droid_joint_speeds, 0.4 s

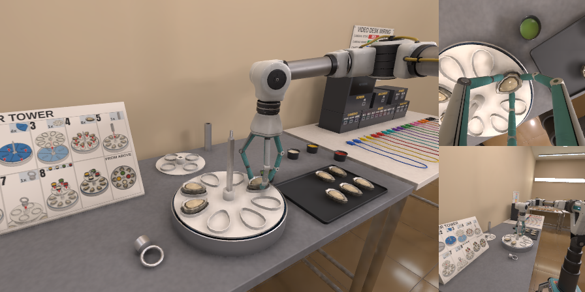R joints 94 39 -98 95 -90 83 42, 527 -114 894, 1 0 -100, -97 -23 -1, 45, tips 0 -29 199, 25 14 199, -25 15 200. Torso joints 341. Base. Camera 185 405 1253, 65 -65 -38, -70 -71 1

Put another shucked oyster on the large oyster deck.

[0.00, 0.00, 0.00, -0.01, 0.00, 0.00, 0.00, 0.70, 0.000, -0.019, 0.002, 0.018, 0.011, 0.002, -0.020, 0.014, 0.003, 0.000, 0.000, 0.000, 0.000]
